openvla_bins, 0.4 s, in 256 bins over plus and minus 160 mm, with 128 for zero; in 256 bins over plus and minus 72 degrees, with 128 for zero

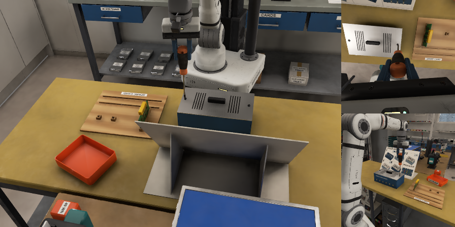R 39 -185 1038, 7 74 67, -99 0 10, 31. Camera 1712, -7 -74 -67

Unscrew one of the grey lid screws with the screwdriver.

130 129 127 134 195 189 1
